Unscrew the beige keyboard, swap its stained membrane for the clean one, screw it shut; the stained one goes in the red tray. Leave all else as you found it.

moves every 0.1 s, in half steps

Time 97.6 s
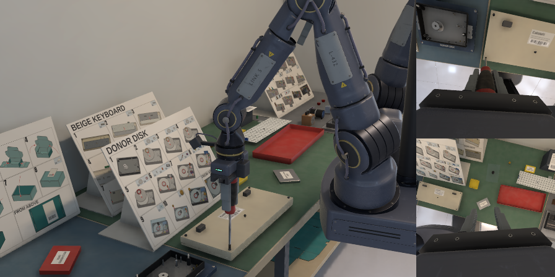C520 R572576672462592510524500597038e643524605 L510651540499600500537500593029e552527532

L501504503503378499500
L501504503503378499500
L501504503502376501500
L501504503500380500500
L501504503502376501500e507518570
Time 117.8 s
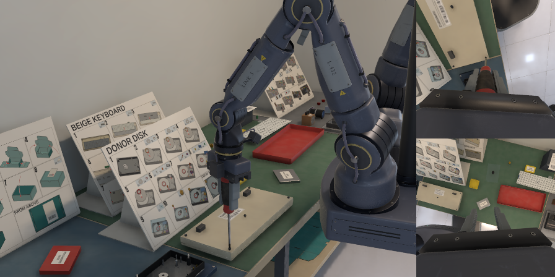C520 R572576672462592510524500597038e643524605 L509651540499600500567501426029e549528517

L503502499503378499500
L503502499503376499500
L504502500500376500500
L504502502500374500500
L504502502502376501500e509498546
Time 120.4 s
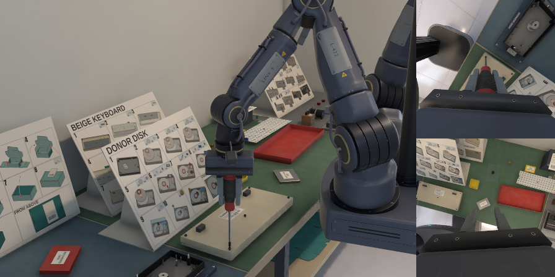C520 R572576672462592510524500597038e643524606 L510650541500600501402500519029e559534563

L502498496499622502500
L504498497500622500500
L504498497500624500500
L502498496499620502500
L501498498499620502500
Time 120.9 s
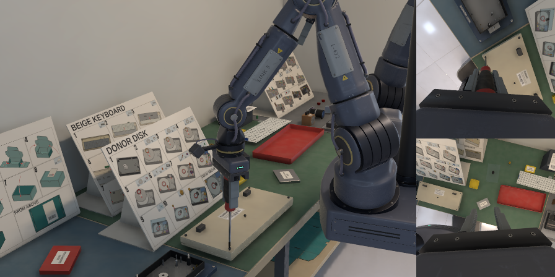C520 R571576672462592510524500597038e643524606 L510649540499600501474499597029e556528545

L501498498500622500500
L499498497500622500500e488494450
L499498497499620502500
L501500498499622502500
L501500498497620501500
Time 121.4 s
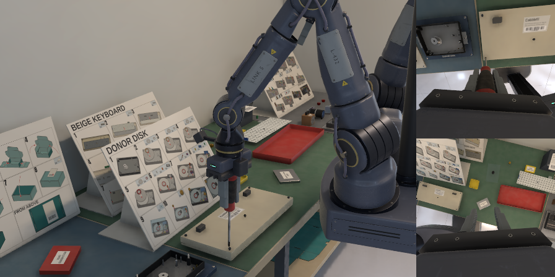C520 R571576672462592510524500597038e643523606 L509650540499600501576500565029e553526531

L501498498498622499500
L500498500500624500500
L500498500500622500500
L500498500499618502500e495504473
L500498500499620502500
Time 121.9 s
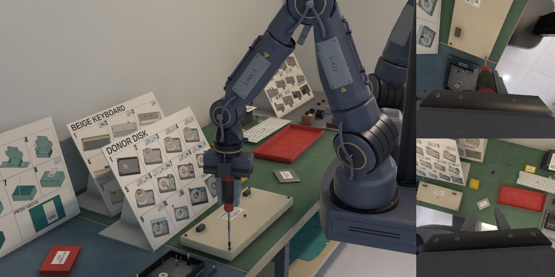C520 R571576672462592510524500597038e643524605 L509649540499600500592501461029e551527520

L502498501500624500500
L502498501500622500500
L502500501500620500500
L502500501500614500500
L502504501500572500500
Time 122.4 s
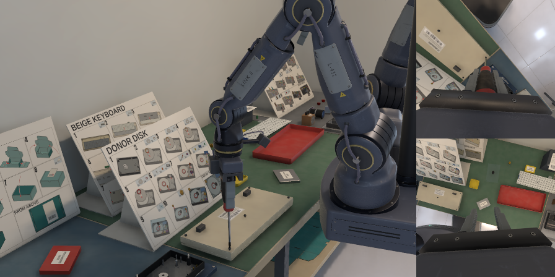C520 R571576672462592510524500597038e643524605 L509650540500600500506500400029e548529513

L502508501500518500500
L503508499500454500500e500498520
L503504499502406501500e505494527
L503502499502380501500
L503502499503376499500
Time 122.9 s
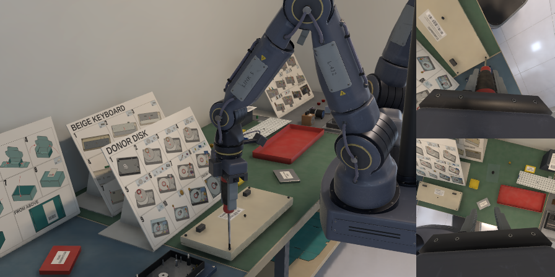C520 R572576672462592510524500597038e643524605 L509651540499600500548500412029e549528517

L503502499503374499500
L503502499501378498500e507496537
L503502499500374500500
L504502500500374500500
L504502500502374501500
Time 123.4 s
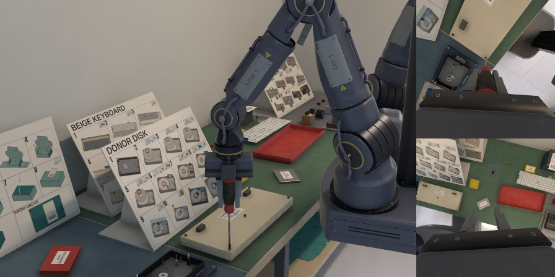C520 R572576672462592510524500597038e643524605 L509650540499600500600501505029e551527526

L504502502502376501500
L502502501503376499500e507500552
L502502501503376499500
L501502503500378500500
L503502504500374500500
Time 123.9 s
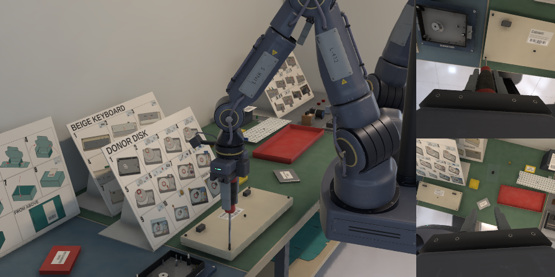C520 R572576672462592510524500597038e643524605 L510650540500600500539500592029e554527538

L502502501502376501500
L502502501502376501500
L501502503500374500500e510520573
L501502503500374500500
L499502502500374500500
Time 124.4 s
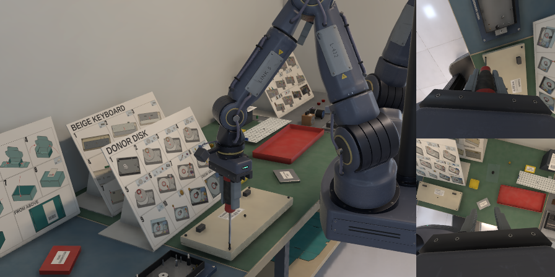C520 R572576672462592510524500597038e643523605 L510650541499600500433500574029e557531555

L500502500502378501500e508534572
L498502499502374501500
L498502499500382500500
L498502499500424500500
L500502500500470500500
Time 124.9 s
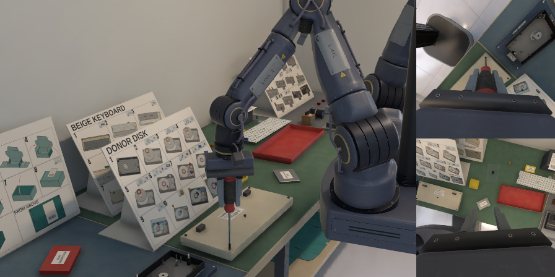C520 R572576672462592510524500597038e643524605 L509650541500600500400500490029e559539570

hold
hold
L500488500
L500476500502508501500
L499472502500544500500
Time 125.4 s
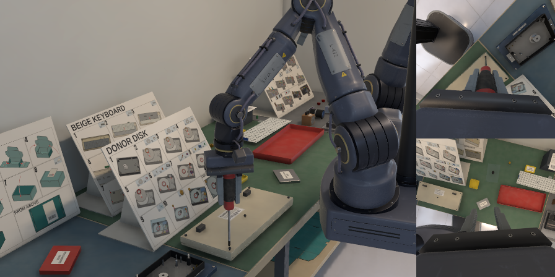C520 R571576672462592510524500597038e643524605 L509648541500600501401500486029e560538570

L496476503499584502500
L491486505499606502500
L488494507500610500500e490474447
L484498510500610500500e484482450
L481498511500610500500e482484449
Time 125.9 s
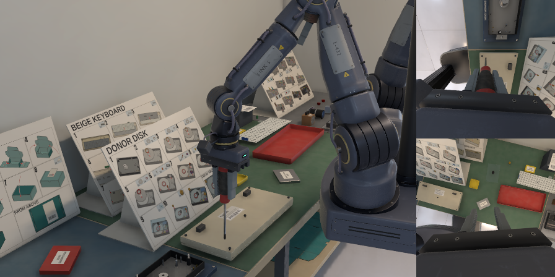C520 R571576672462592510524500597038e643524605 L506645543500600500429499570029e560531557

L479498512499608502500e479488450
L476498513499610502500e476492453
L475498515500610500500e473496459
L474498514500608500500e471500462
L471498515500610500500
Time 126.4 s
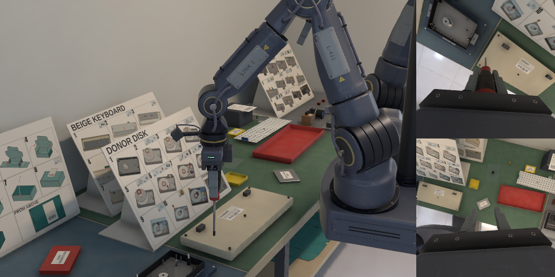C520 R571576672462592510524500597038e643524605 L500645547500600500521500598029e553529545

L470498517500610500500
L470498517499610502500
L469498519499612502500
L472498518500610500500e473510478
L472498518500610500500e474512481
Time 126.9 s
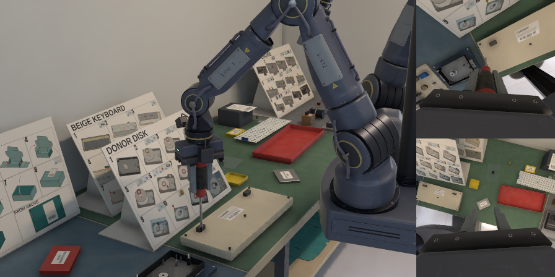C520 R571576672462592510524500597038e643524605 L491645552500600500594500534029e545531537

L474498519500612500500e473512478
L474498517500608500500e473512478
L475498515500610500500e474512479
L478498514501610503500e475512477
L481498513501612503500e478512476
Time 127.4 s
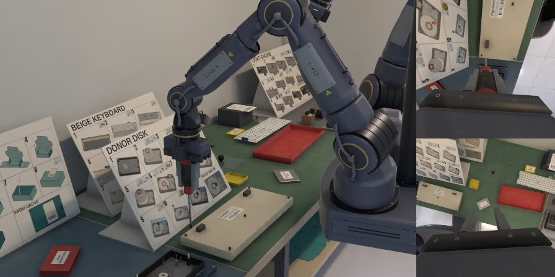C520 R571576672462592510524500597038e643524605 L484645556500600500579500438029e538534532

L486498511500612500500e480512477
L489502508500612500500
L492504507500602500500
L496504505500566500500
L501504503
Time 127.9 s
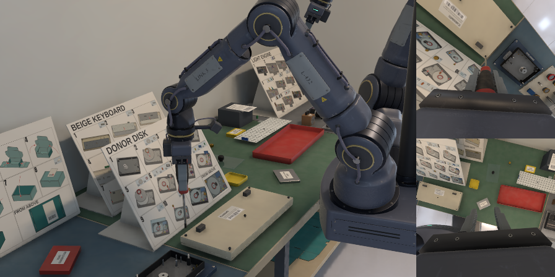C520 R571576672462592510524500597038e643524605 L481646559500600500501500400029e532538526

L503502499
L503500499500500500500
hold
hold
L501512498
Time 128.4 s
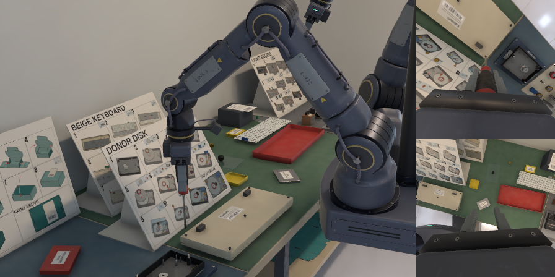C520 R571576672462592510524500597038e643524605 L481647559500600500500500400029e532538526

L501522498
L501522498
L500512500
L503508499
L503506499499492502500
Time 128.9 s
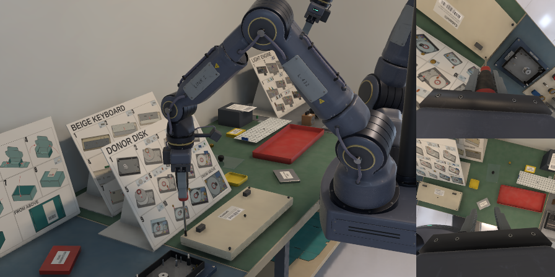C520 R572576672462592510524500597038e643524605 L481651559500600500500500400029e530540527

L501506498499450502500
L502506496500406500500e509496533
L502506496500384500500
L504506497499378502500
L504506497499378502500
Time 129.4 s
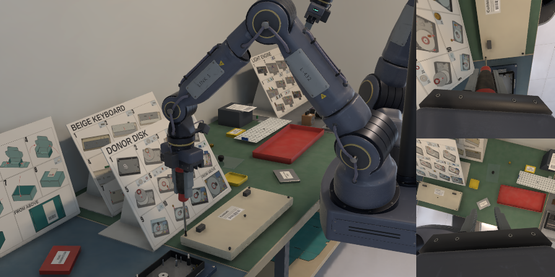C520 R572576672462592510524500597038e643524606 L481651558500600500579500438029e532539534

L504504497500374500500e515498547
L504504497500378500500
L504504500500376500500
L504504500500378500500
L504504500500376500500e517506554
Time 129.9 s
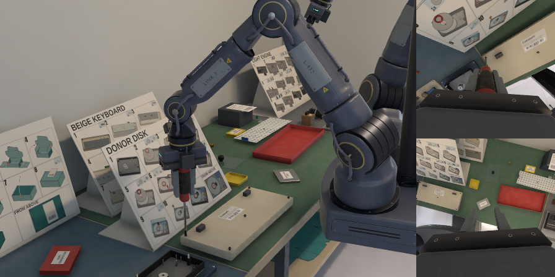C520 R572576672462592510524500597038e643524605 L481651558500600500590500544029e536538545

L504504500500376500500
L504504502500378500500
L504504502500378500500
L504504502500378500500e515518558
L501504503500374500500
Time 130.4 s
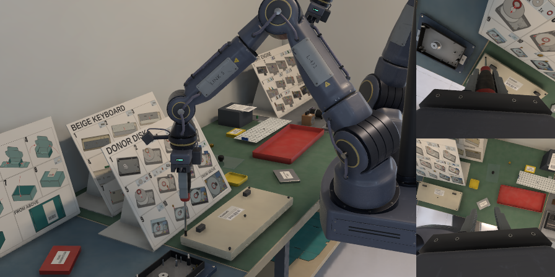C520 R572576672462592510524500597038e643524605 L482651559500600500511500599029e541541559

L501504503500376500500
L501504503500376500500
L502504501501376503500e516532556
L499504502501376503500
L499504502500376500500
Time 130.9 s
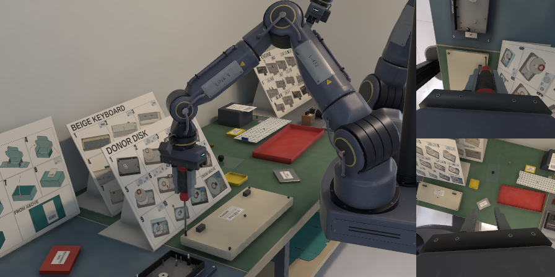C520 R572576672462592510524500597038e643524605 L482651559500600500409500542029e545548572

L497504501500380500500
L498504499500388500500e508538544
L500504500501428503500
L500504500499470502500
hold
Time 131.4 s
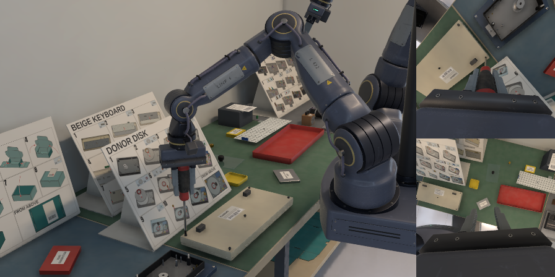C520 R572576672462592510524500597038e643524605 L481651560500600500402500478029e546555581

L501504498
hold
L501498498
L501492498501510503500
L503490499501550503500
